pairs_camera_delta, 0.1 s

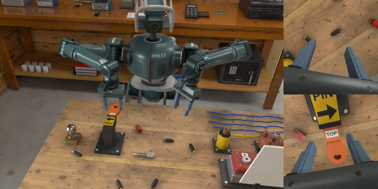R -133 60 1220, -1 81 59, -99 -7 8, 58. L 167 63 1129, -21 87 44, -60 -47 65, 55. Base. Camera 908, 1 -82 -58

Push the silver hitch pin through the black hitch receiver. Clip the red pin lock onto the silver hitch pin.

R: position x=+29 y=-13 z=-14 rotation rx=+6.3 ry=-4.6 rz=-3.8 | L: position x=-25 y=+54 z=-3 rotation rx=-2.9 ry=+10.0 rz=+13.6 | base forward=+0 left=+0 turn_left=+0.0
